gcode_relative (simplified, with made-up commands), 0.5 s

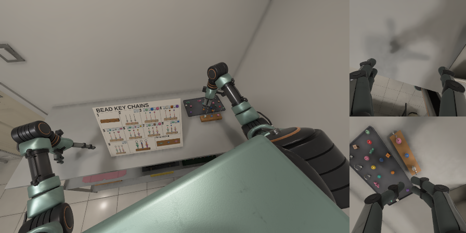R 470 -428 930, 1 0 -100, -72 70 0, 13, tips 0 -15 145, 12 14 147, -12 15 147. L 521 340 876, 0 0 -100, 0 -100 0, 126, tips 0 75 145, 12 -74 147, -12 -74 147. Base. Camera 118 -33 1486, 52 -26 -81, -44 -90 0

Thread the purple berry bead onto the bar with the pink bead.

T1 G91 G1 X58.3 Y50.9 Z-63.0 A0.2 B0.2 C15.3 S12.9
T2 G91 G1 X0.4 Y0.1 Z-0.3
